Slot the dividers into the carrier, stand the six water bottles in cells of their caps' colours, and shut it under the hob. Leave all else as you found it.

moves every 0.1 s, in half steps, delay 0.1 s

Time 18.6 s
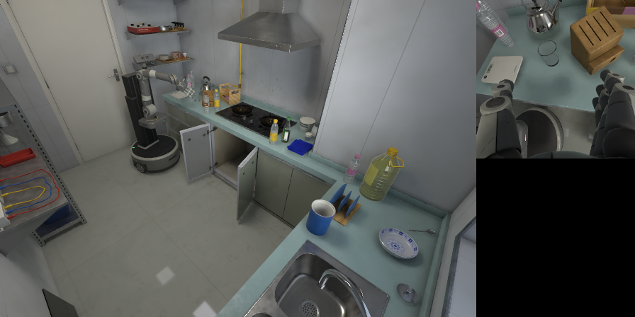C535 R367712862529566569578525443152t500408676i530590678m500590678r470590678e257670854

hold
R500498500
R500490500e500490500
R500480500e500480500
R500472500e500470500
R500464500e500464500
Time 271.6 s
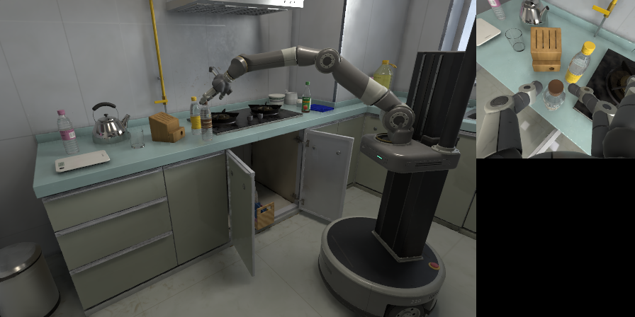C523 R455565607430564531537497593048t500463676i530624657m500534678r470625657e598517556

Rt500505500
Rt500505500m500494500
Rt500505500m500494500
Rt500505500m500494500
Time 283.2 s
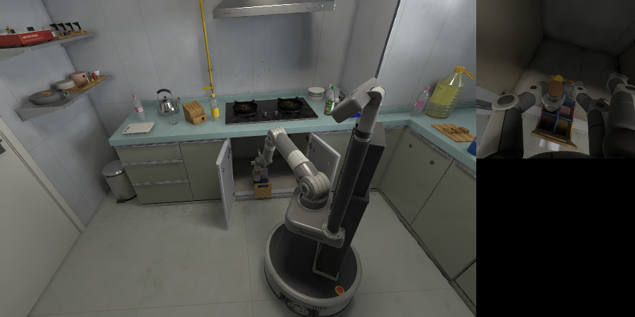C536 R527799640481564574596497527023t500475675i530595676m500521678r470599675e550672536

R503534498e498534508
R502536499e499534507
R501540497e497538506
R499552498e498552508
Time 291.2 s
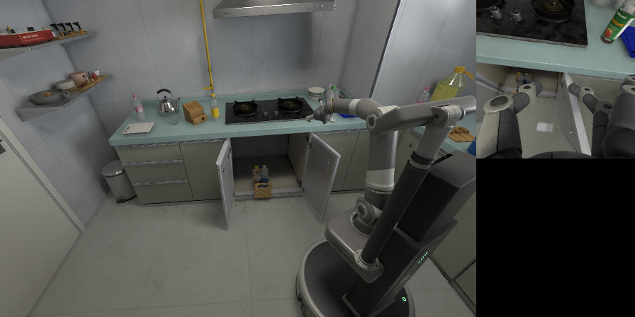C536 R632671581498566575600497505048t500463675i530622659m500534678r470624657e638601434

R498502501 B470502458
B477501468
R498500501 B484501479
B492501489
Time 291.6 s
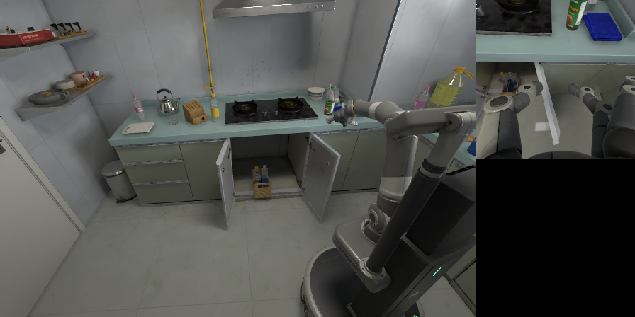C536 R654671572505566575600497495048t500463675i530622659m500534678r470624657e645601426

R497500499 B499501493
B506501488
B513500477
R504502503 B519500465
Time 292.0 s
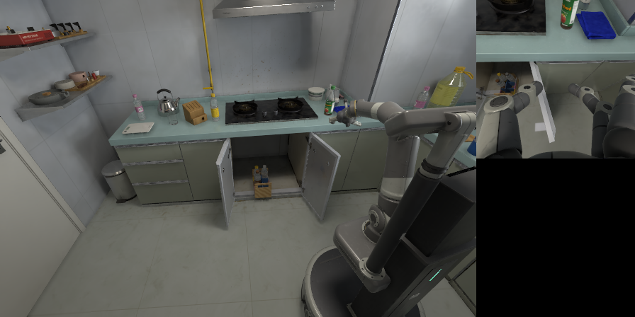C536 R660670573509566575600497491048t500463675i530622659m500534678r470624657e647601426

B525500456
B530499447
R501500502 B535498437
R504500500 B539498431
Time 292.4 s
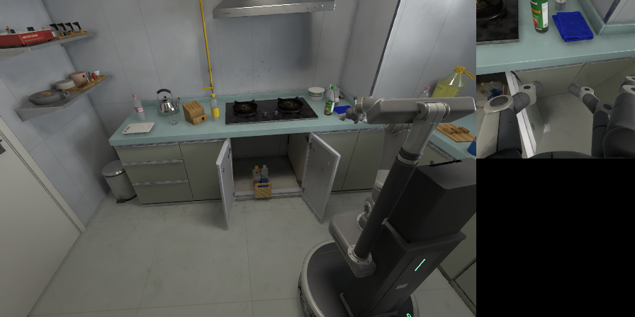C536 R682671581518566573598497479048t500463675i530622659m500534678r470624657e649601435

R503500501500500500500 B543497427
B545497422
B547496420
B547496419
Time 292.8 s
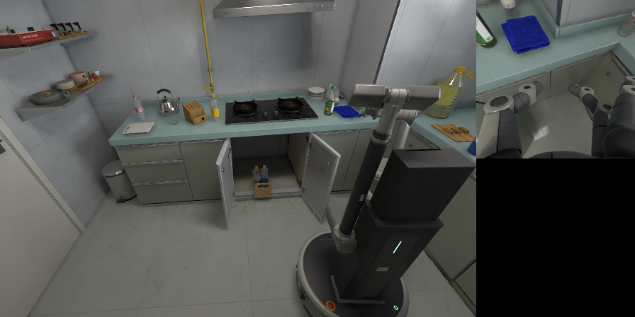C536 R722671589534566567591497458048t500463675i530622659m500534678r470624657e658601453

B547496420
B546496424
B544496428
B542497432
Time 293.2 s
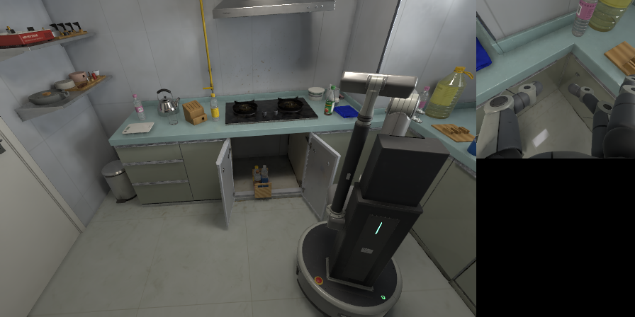C536 R767671586549566557578497437048t500463675i530622659m500534678r470624657e671601469

R499500498 B538497440
B533497447
B527498456
R498498501 B522498467
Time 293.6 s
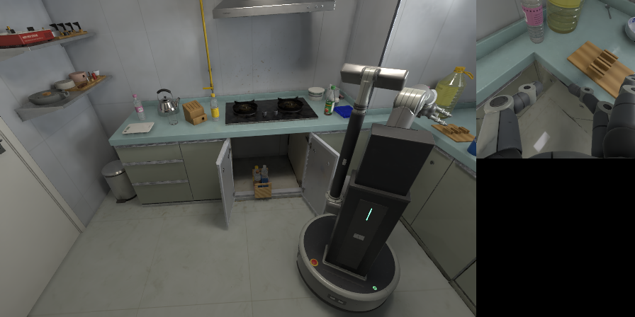C536 R800671576559566547565497424048t500463675i530622659m500535678r470624657e685601480

B516499475
B510499485
R497498502
R497500502
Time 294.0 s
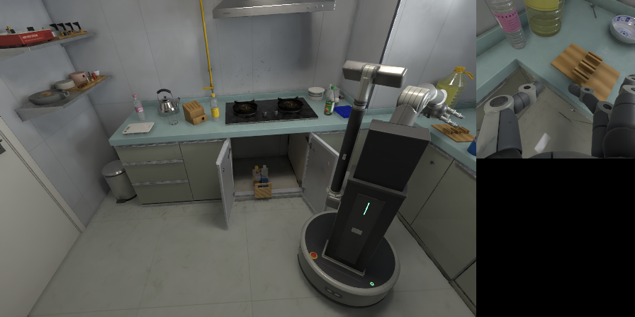C536 R810671573561566543560497420048t500463675i530622659m500534678r470624657e692601485

hold
hold
hold
hold
R500496500
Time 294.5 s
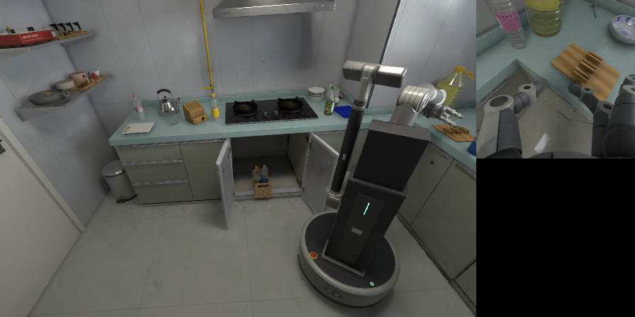C536 R810671573562566543560497420048t500463675i530622659m500534678r470624657e691601485

R500486500e500488500
R500474500e500472500
R500464500e500462500
R500456500e500460500
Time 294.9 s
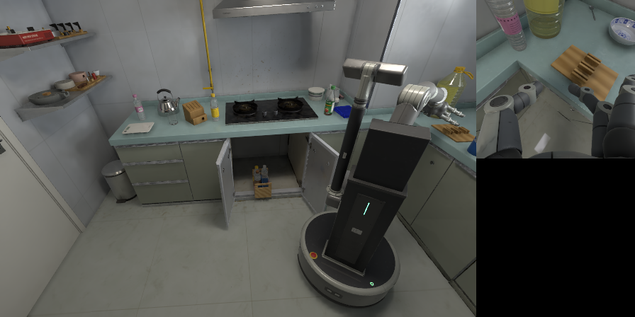C536 R810667573562566543560497420048t500463675i530622659m500534678r470624657e691598484

R500450500e499460498
R498454501e499460498
R498460501e500460500
R500460500e500460500
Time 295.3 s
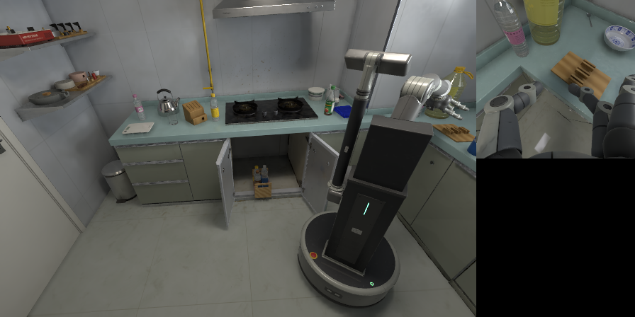C536 R810656573562566543560497420048t500463675i530622659m500534678r470624657e691587484

R502460499e500460500
R500460500e500460500
R500460500e500460500
R500460500e500460500
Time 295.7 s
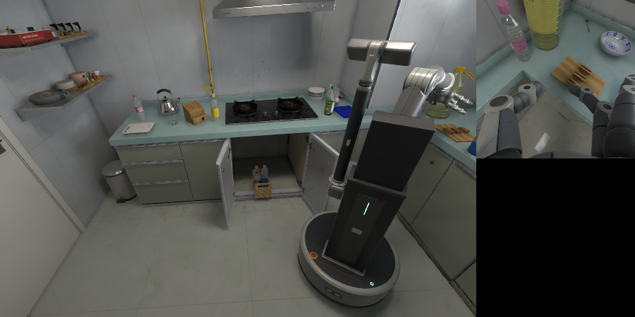C536 R810648573562566543560497420048t500463675i530622659m500534678r470624657e691580484

R500462500e500460500
R500462500e500460500
R500462500e500460500
R500460500e500460500
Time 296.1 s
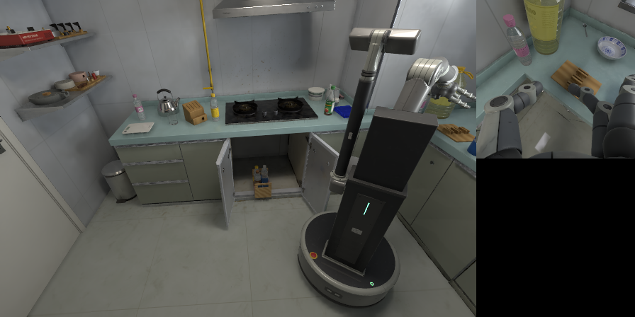C536 R810639573562566543560497420048t500463675i530622659m500534678r470624657e691571484

R500464500e500460500
R500472500e501460502
R500484500e501472502
R500494500
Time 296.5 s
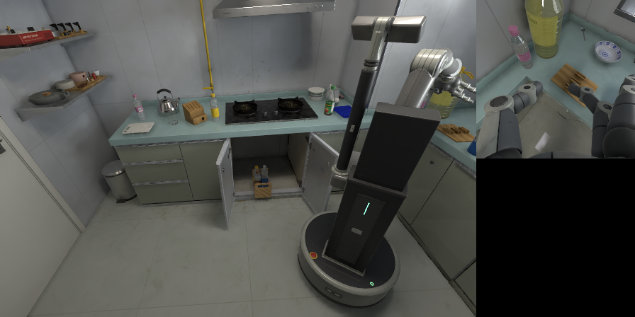C536 R810631573562566543560497420048t500463675i530622659m500534678r470624657e691561485

hold
hold
hold
hold
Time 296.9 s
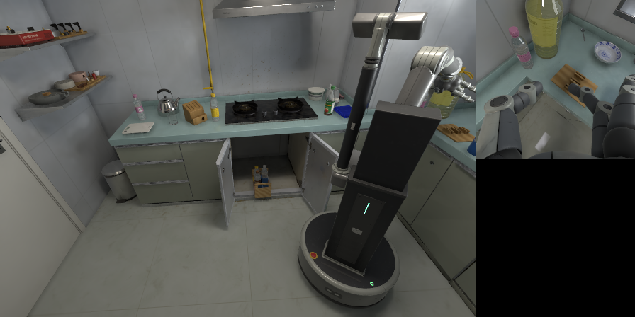C536 R810631573562566543560497420048t500463675i530622659m500534678r470624657e691561485

R504498520502498499500
R509496545502496499500
R515494572501492497500
R518492591504490495500
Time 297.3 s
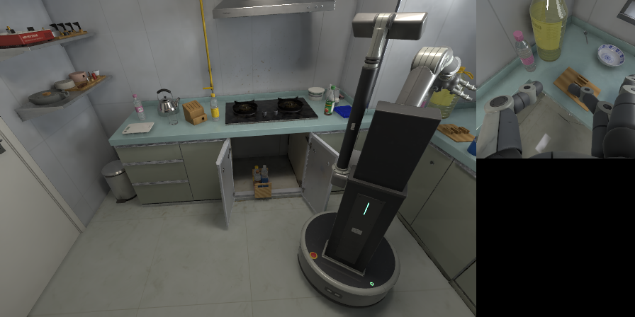C536 R811630580561565545562497421048t500463675i530622659m500534678r470624657e694562487

R522490602506490494500
R524490608505490493500
R521492612505490493500
R522494609508492493500
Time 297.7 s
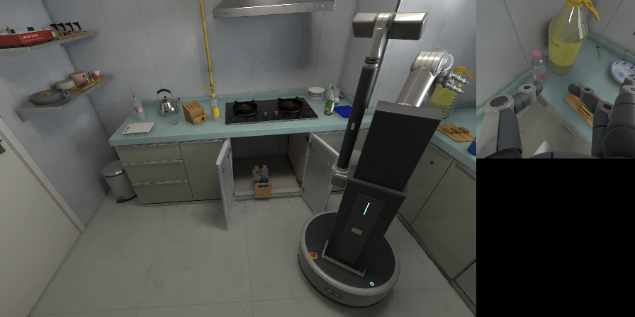C536 R817628606559561552568497427048t500463675i530622659m500534678r470624657e705571502

R522498602508492493500
R524502588508492493500
R522512561506496494500
R518520533
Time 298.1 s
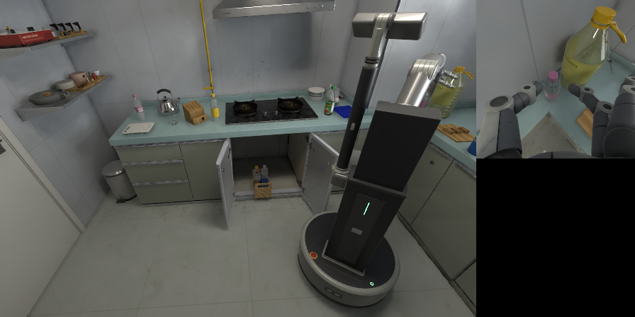C536 R822629625559557557571497430048t500463675i530622659m500534678r470624657e713582514

R511512515
hold
R502498499
R500500500
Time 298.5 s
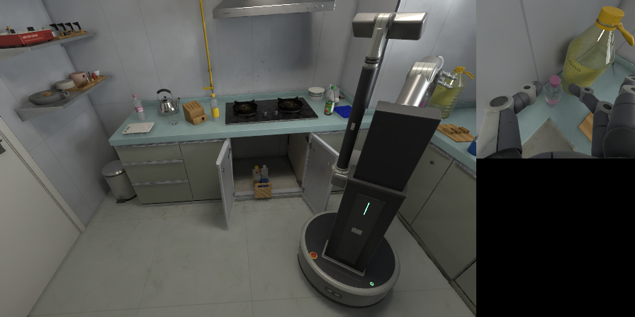C536 R823631627559556558571497430048t500463675i530622659m500534678r470624657e714584516

hold
hold
R508514510500498500500
R518530520
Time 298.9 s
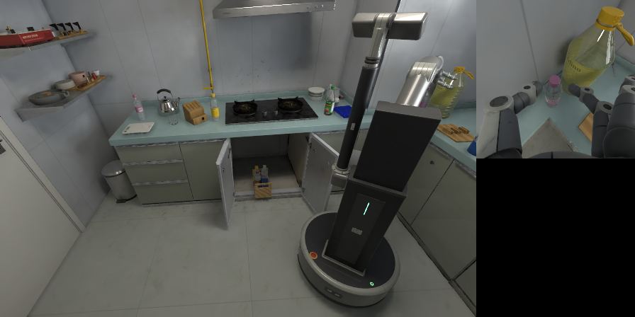C536 R823631627559556558571497430048t500463675i530622659m500534678r470624657e714584516

R525542525
R524538526
R520532523
R517530518
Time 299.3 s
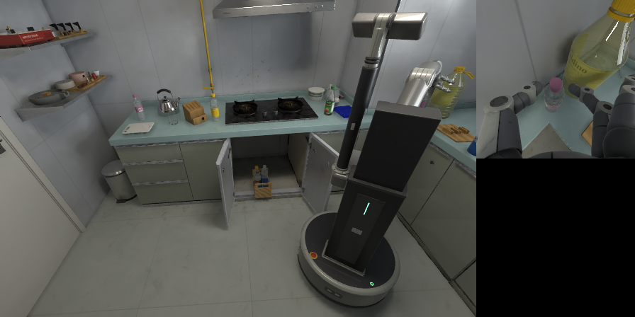C536 R829640634559556558572497431048t500463675i530622659m500534678r470624657e720593522

R514526513
R512522509t500503500i500502498m500496500
R507514505t500504500
Rm500496500
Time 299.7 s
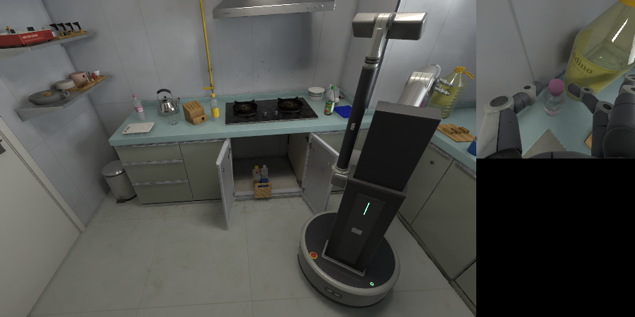C536 R831645636559556558572497431043t500465675i530622660m500532678r470624657e723598524

Rt500504500i500503497m500496500
Rt500504500m500496500
Rt500504500m500496500
Rt500504500m500496500
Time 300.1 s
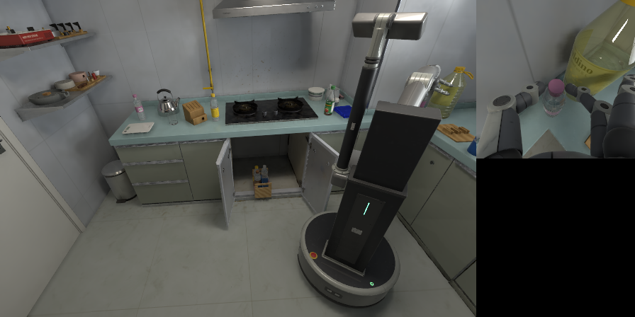C536 R831645636559556558572497431033t500470675i530621660m500527678r470624657e723598524

Rt500504500m500496500
Rt500504500m500496500
Rt500504500m500501500
Rm500501500
Rt500503499i500503497m500492498
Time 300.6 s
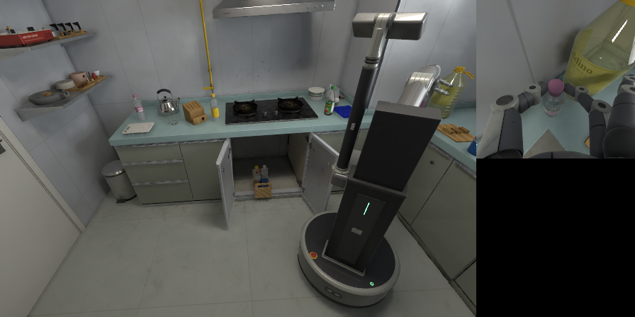C536 R831645636559556558572497431028t500474675i530621660m500526678r470624657e723598524

Rt500512496i500500499m500477492r500497503
Rt500521491i500497503m500465484r500493506
Rt500524490i500494504m500464483r500492506
R498494501t500524490i500494504m500464483r500492506
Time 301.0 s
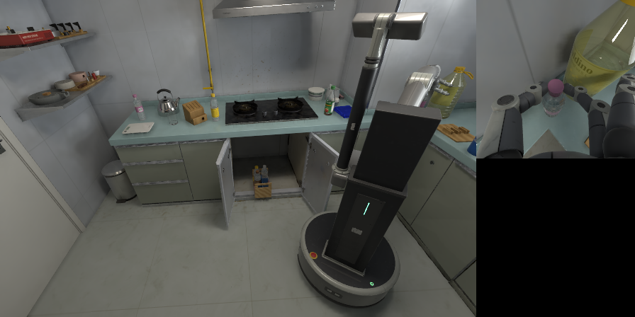C536 R831645636559556558572497431024t500475675i530617663m500522677r470622660e723598524

R498490501i500493505r500492506
R498484501i500492505r500492505
R495474498i500492505r500492505
R485466497i500493504r500492505
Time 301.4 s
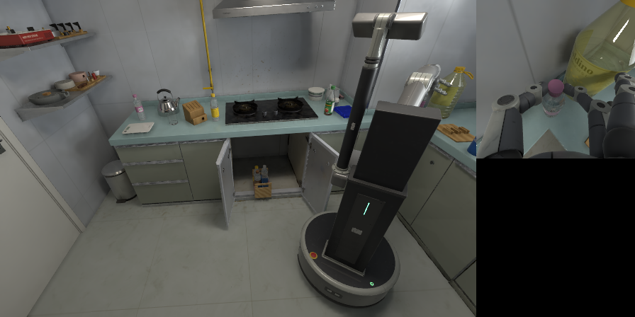C536 R831644636559556558572497431023t500476675i530608670m500522677r470609669e722597524

R474460498502498499500i500493504r500492505
R462458501i500494503r500492505
R452458499500498500500
R434458500498498501500i500496501
